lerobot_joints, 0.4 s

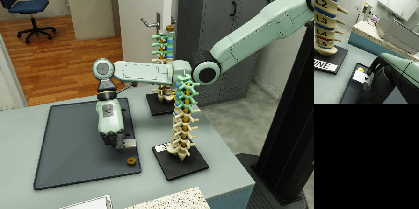R joints 13 47 51 40 -101 -78, 714 -5 50, -12 7 -99, 26 97 4, 15, tips 23 32 129, 23 79 131, 8 54 76, -13 51 67. Torso joints 575. Base. Camera 801 609 686, -26 -75 -60, -95 32 0
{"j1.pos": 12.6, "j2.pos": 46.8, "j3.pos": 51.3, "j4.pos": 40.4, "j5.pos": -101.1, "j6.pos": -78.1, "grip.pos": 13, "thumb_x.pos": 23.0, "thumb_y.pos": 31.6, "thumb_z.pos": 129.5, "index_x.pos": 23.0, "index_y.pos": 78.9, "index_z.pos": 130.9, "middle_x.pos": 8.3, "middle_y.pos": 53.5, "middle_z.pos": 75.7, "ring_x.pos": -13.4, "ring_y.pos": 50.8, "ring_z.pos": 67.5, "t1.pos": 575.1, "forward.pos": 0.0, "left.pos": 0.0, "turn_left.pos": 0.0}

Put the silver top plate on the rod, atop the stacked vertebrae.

{"j1.pos": 12.6, "j2.pos": 46.7, "j3.pos": 51.2, "j4.pos": 40.4, "j5.pos": -100.9, "j6.pos": -78.2, "grip.pos": 0, "thumb_x.pos": 24.0, "thumb_y.pos": 53.4, "thumb_z.pos": 119.5, "index_x.pos": 27.1, "index_y.pos": 57.3, "index_z.pos": 119.5, "middle_x.pos": 8.3, "middle_y.pos": 53.5, "middle_z.pos": 75.6, "ring_x.pos": -13.4, "ring_y.pos": 50.8, "ring_z.pos": 67.4, "t1.pos": 617.6, "forward.pos": -0.1, "left.pos": 0.0, "turn_left.pos": 0.0}
